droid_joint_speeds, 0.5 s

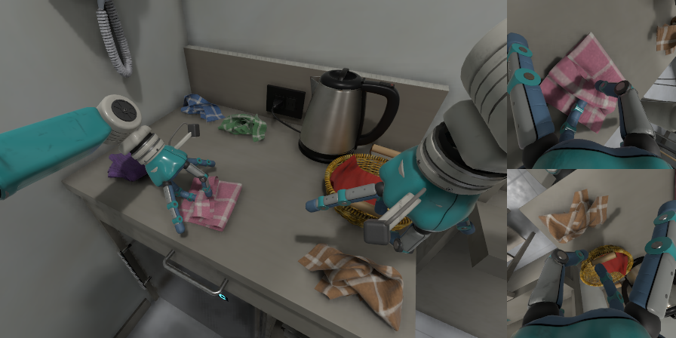R joints 66 38 -90 114 49 -73 94, 384 -107 273, 26 6 -96, 96 6 26, 19, tips 0 -16 123, 96 0 108, 0 16 123, -95 0 110. L joints 26 18 -11 57 63 -77 91, 476 202 151, 2 -64 -77, 4 -77 64, 17, tips 0 16 123, 94 0 110, 0 -15 123, -94 0 110. Torso joints 560. Base. Head 13 41. Camera 158 18 532, 73 16 -66, 22 -98 0

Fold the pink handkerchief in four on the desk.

[0.00, 0.00, 0.00, 0.00, 0.00, 0.00, 0.00, 0.85, 0.000, 0.000, 0.000, 0.000, 0.000, 0.000, 0.000, 0.000, 0.000, 0.000, 0.000, 0.000, -0.01, 0.03, 0.02, 0.01, 0.02, -0.03, -0.01, 0.84, 0.000, 0.000, 0.000, 0.000, 0.000, 0.000, 0.000, 0.000, 0.000, 0.000, 0.000, 0.000, 0.000, 0.000, 0.000, 0.000, 0.00, 0.00]
